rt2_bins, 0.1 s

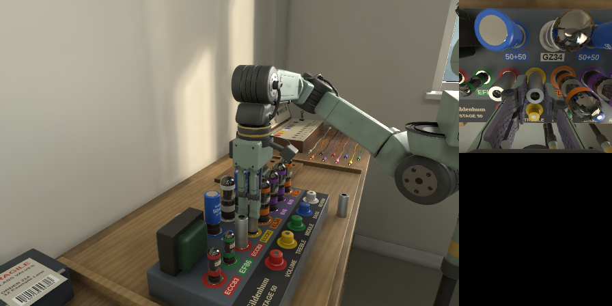R 552 236 136, 0 0 -100, 0 -100 0, 24. Base. Camera 339 727 432, 45 -83 -32, -88 -47 -1

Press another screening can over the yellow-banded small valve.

0 128 128 125 128 128 128 255 128 128 128
